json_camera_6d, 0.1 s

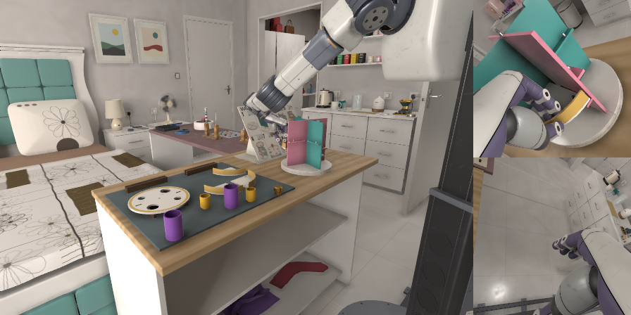R 861 -484 1044, 3 96 29, -19 -28 94, 96, tips 15 -12 123, 21 106 124, 4 106 125, -13 107 122, -28 104 102. L 208 -72 1208, 19 95 26, -96 13 23, 0, tips 15 -39 124, 23 -53 126, 6 -53 125, -10 -43 56, -22 -42 51. Base. Camera 403, -3 -96 -29
{"right": {"position": [0.861, -0.484, 1.044], "rotation": [-0.981, 0.080, -0.178, -0.194, -0.279, 0.941], "gripper": 0.096, "thumb": [0.015, -0.012, 0.123], "index": [0.021, 0.106, 0.124], "middle": [0.004, 0.106, 0.125], "ring": [-0.013, 0.107, 0.122], "little": [-0.028, 0.104, 0.102]}, "left": {"position": [0.208, -0.072, 1.208], "rotation": [-0.186, 0.293, -0.938, -0.965, 0.127, 0.231], "gripper": 0.000, "thumb": [0.015, -0.039, 0.124], "index": [0.023, -0.053, 0.126], "middle": [0.006, -0.053, 0.125], "ring": [-0.010, -0.043, 0.056], "little": [-0.022, -0.042, 0.051]}, "base": [0.000, 0.000, 0.000]}

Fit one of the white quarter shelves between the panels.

{"right": {"position": [0.861, -0.484, 1.043], "rotation": [-0.981, 0.080, -0.178, -0.194, -0.279, 0.941], "gripper": 0.096, "thumb": [0.015, -0.012, 0.123], "index": [0.021, 0.106, 0.124], "middle": [0.004, 0.106, 0.125], "ring": [-0.013, 0.107, 0.122], "little": [-0.028, 0.104, 0.102]}, "left": {"position": [0.213, -0.068, 1.207], "rotation": [-0.193, 0.293, -0.936, -0.962, 0.133, 0.239], "gripper": 0.000, "thumb": [0.017, -0.056, 0.117], "index": [0.022, -0.044, 0.122], "middle": [0.006, -0.045, 0.121], "ring": [-0.010, -0.043, 0.056], "little": [-0.021, -0.042, 0.051]}, "base": [0.000, 0.000, 0.000]}
